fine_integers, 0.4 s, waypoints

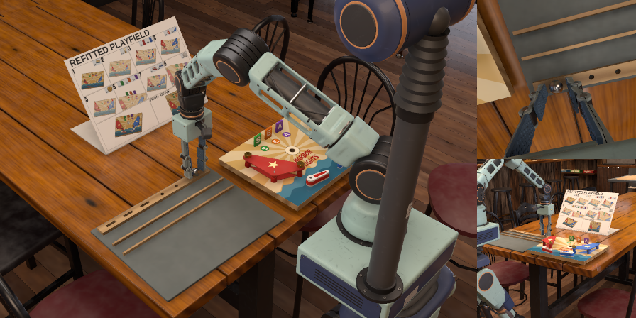R 610 -13 46, 0 0 -100, 0 100 0, 39. Base. Camera -446 907 1154, 55 -57 -61, -72 -69 0
60992,-1342,4586,-6,-31397,-10,3899,0,0,0

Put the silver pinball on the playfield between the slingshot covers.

60999,-1363,4156,-6,-31420,-8,3900,-11,13,-1
